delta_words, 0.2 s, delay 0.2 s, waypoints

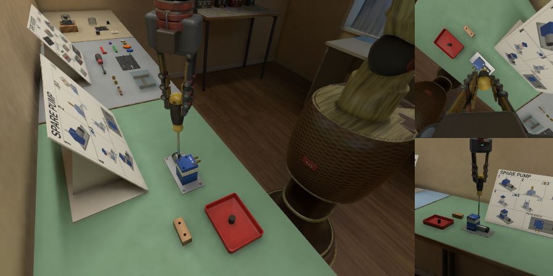R -52 269 429, 0 100 3, -97 -1 24, 31. Camera 533, 4 66 75, 100 -6 0

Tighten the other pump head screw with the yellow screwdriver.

R right 1 near 1 ccw 32 close 30
